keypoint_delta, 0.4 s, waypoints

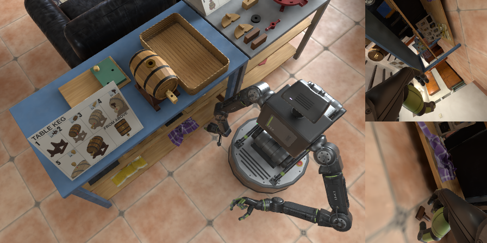R 143 2005 816, 10 94 32, -94 -1 34, 30, tips 15 15 110, 16 77 109, 7 44 74, -10 40 65, -21 39 59. L 219 1549 152, -78 1 -63, 63 0 -78, 50, tips 15 -14 125, 23 -79 125, 6 -79 125, -10 -40 66, -22 -39 60. Base. Camera 2035, -4 91 41, 100 4 0

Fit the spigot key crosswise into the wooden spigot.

R493501506502501490514503494t500502499i500498498m499500499r500501499l500500500 L500500500500500500500500500
